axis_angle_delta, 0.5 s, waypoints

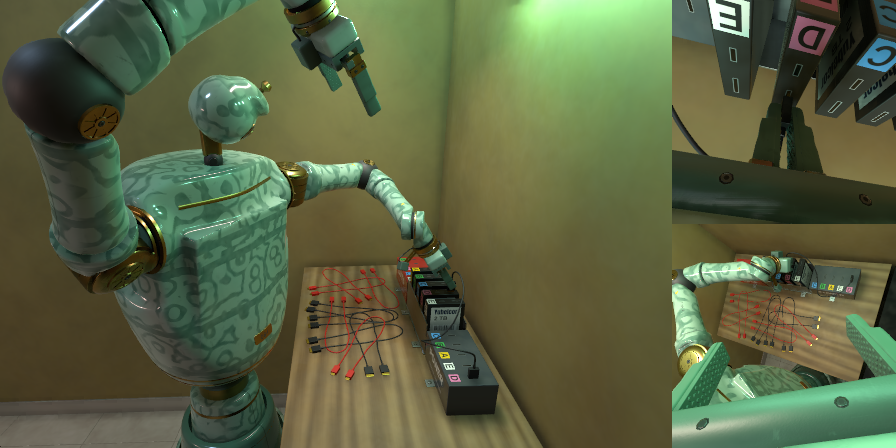R 366 21 691, 11 62 -78, 80 -52 -29, 110. L 469 425 179, 47 27 -84, -50 87 0, 8. Base. Camera 645 -542 700, -46 82 -34, 88 48 -2

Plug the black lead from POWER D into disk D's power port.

right position: 0.0 -0.1 0.0
left position: 0.0 0.0 -2.0; rotation: -0.17 0.98 -0.13 0.9; gripper: 0.0
base: 0.0 0.0 0.0
